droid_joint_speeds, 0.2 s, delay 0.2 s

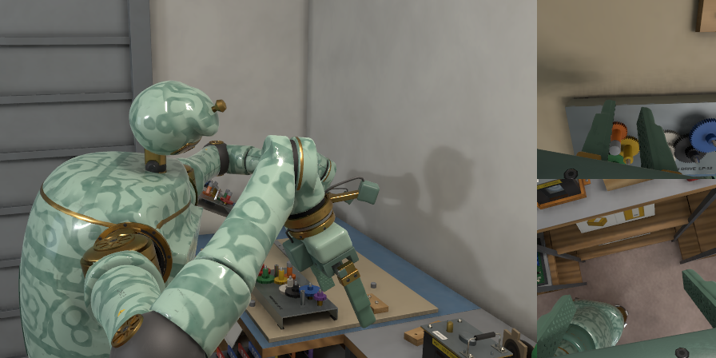R joints 113 75 -62 131 146 -122 81, 399 -293 316, 39 14 -91, 34 -94 0, 110. L joints 107 82 -97 113 126 -109 72, 419 420 120, 0 0 -100, 9 -100 0, 24. Torso joints 269. Base. Camera 292 -1085 680, 0 97 -24, 100 0 0

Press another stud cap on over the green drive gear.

[0.00, 0.01, 0.00, 0.00, 0.00, 0.00, -0.01, 0.00, -0.24, -0.60, 0.08, -0.96, -0.04, 0.17, -0.44, 0.78, 0.000, 0.000, 0.000, 0.00]
